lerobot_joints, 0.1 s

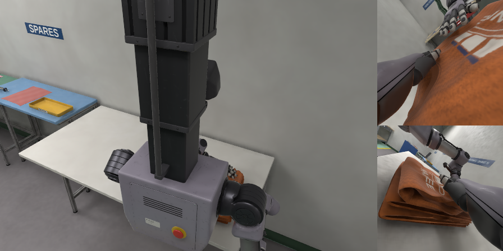R joints -7 10 120 64 -74 -54, 419 -126 851, 21 42 -88, 40 79 47, 30, tips 55 104 74, 30 143 97, 5 155 100, -20 145 98, -44 122 86. L joints 33 -14 70 37 -92 -74, 563 -3 840, 2 -23 -97, -7 97 -23, 29, tips 55 -104 75, 30 -143 97, 5 -153 102, -20 -145 98, -44 -122 85. Torso joints 447. Base. Camera -550 -254 1900, 79 31 -53, 37 -93 2
{"right_j1.pos": -6.7, "right_j2.pos": 10.1, "right_j3.pos": 119.9, "right_j4.pos": 63.8, "right_j5.pos": -73.6, "right_j6.pos": -54.5, "right_grip.pos": 31, "right_thumb_x.pos": 55.4, "right_thumb_y.pos": 103.9, "right_thumb_z.pos": 74.1, "right_index_x.pos": 30.3, "right_index_y.pos": 142.9, "right_index_z.pos": 97.2, "right_middle_x.pos": 5.0, "right_middle_y.pos": 155.2, "right_middle_z.pos": 100.3, "right_ring_x.pos": -20.1, "right_ring_y.pos": 144.8, "right_ring_z.pos": 97.6, "right_little_x.pos": -44.3, "right_little_y.pos": 122.0, "right_little_z.pos": 85.7, "left_j1.pos": 33.0, "left_j2.pos": -14.3, "left_j3.pos": 70.5, "left_j4.pos": 37.4, "left_j5.pos": -92.0, "left_j6.pos": -73.5, "left_grip.pos": 31, "left_thumb_x.pos": 55.3, "left_thumb_y.pos": -103.9, "left_thumb_z.pos": 74.6, "left_index_x.pos": 30.3, "left_index_y.pos": -143.4, "left_index_z.pos": 96.7, "left_middle_x.pos": 5.0, "left_middle_y.pos": -153.1, "left_middle_z.pos": 101.8, "left_ring_x.pos": -20.1, "left_ring_y.pos": -144.8, "left_ring_z.pos": 97.5, "left_little_x.pos": -44.3, "left_little_y.pos": -122.1, "left_little_z.pos": 85.2, "t1.pos": 446.6, "forward.pos": 0.0, "left.pos": 0.0, "turn_left.pos": 0.0}

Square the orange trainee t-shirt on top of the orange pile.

{"right_j1.pos": -6.7, "right_j2.pos": 10.1, "right_j3.pos": 119.9, "right_j4.pos": 63.8, "right_j5.pos": -73.6, "right_j6.pos": -54.5, "right_grip.pos": 31, "right_thumb_x.pos": 55.4, "right_thumb_y.pos": 103.8, "right_thumb_z.pos": 74.1, "right_index_x.pos": 29.8, "right_index_y.pos": 142.3, "right_index_z.pos": 97.0, "right_middle_x.pos": 5.0, "right_middle_y.pos": 155.5, "right_middle_z.pos": 100.5, "right_ring_x.pos": -20.0, "right_ring_y.pos": 144.8, "right_ring_z.pos": 97.7, "right_little_x.pos": -44.4, "right_little_y.pos": 121.6, "right_little_z.pos": 85.1, "left_j1.pos": 32.9, "left_j2.pos": -14.1, "left_j3.pos": 69.4, "left_j4.pos": 37.5, "left_j5.pos": -91.0, "left_j6.pos": -74.4, "left_grip.pos": 30, "left_thumb_x.pos": 55.2, "left_thumb_y.pos": -104.0, "left_thumb_z.pos": 74.6, "left_index_x.pos": 29.9, "left_index_y.pos": -142.6, "left_index_z.pos": 97.5, "left_middle_x.pos": 5.0, "left_middle_y.pos": -153.1, "left_middle_z.pos": 101.8, "left_ring_x.pos": -20.0, "left_ring_y.pos": -144.8, "left_ring_z.pos": 97.6, "left_little_x.pos": -43.9, "left_little_y.pos": -121.4, "left_little_z.pos": 86.0, "t1.pos": 446.6, "forward.pos": 0.0, "left.pos": 0.0, "turn_left.pos": 0.0}
